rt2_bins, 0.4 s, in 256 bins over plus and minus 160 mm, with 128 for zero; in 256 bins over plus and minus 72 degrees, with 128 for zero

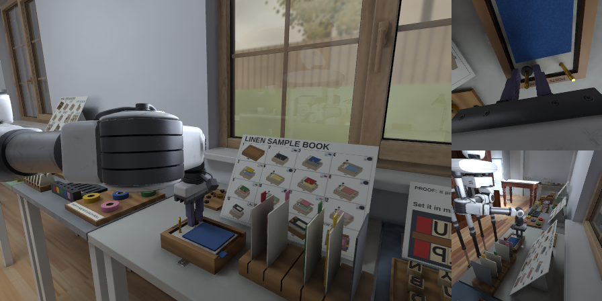R 652 -105 50, 1 2 -100, -100 -9 -2, 25. Base. Camera 222 -593 392, 74 64 -21, 65 -76 -1

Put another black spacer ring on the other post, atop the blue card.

0 128 130 147 128 128 128 197 128 128 128
